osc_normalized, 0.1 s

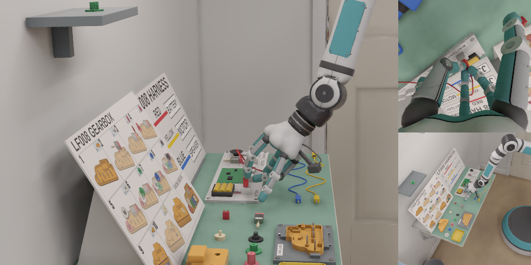R 709 35 51, 63 -19 -75, 71 -22 66, 8, tips 0 -8 144, 97 -32 141, 9 12 147, -8 11 147, -96 -31 141. Camera 1033 1455 521, -14 -96 -24, -99 15 -4

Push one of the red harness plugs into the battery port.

[0.009, -0.003, 0.017, 0.000, 0.000, 0.000, 0.76, 0.000, -0.023, 0.007, 0.022, -0.006, -0.017, 0.013, 0.016, 0.005, -0.013, 0.019, 0.005, -0.027, -0.006, -0.020]
